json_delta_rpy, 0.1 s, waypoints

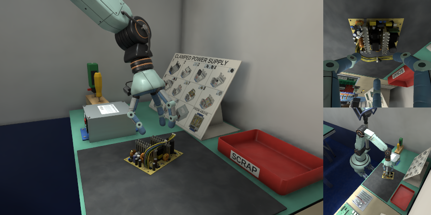R 457 -34 106, 15 -34 -93, 98 -6 18, 76, tips 0 -46 146, 40 23 147, -40 23 146. Base. Camera 247 -522 330, 39 87 -31, 91 -41 1

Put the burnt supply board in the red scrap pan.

{"arm": {"position": {"x": 0.0, "y": 0.0, "z": -30.0}, "rotation": {"roll": 0.0, "pitch": -0.1, "yaw": 0.9}, "thumb": {"thumb_x": 0.0, "thumb_y": 0.5, "thumb_z": 0.0}, "index": {"index_x": 0.3, "index_y": 0.1, "index_z": 0.0}, "middle": {"middle_x": -0.3, "middle_y": 0.1, "middle_z": 0.0}}, "base": {"forward": 0.0, "left": 0.1, "turn_left": 0.0}}
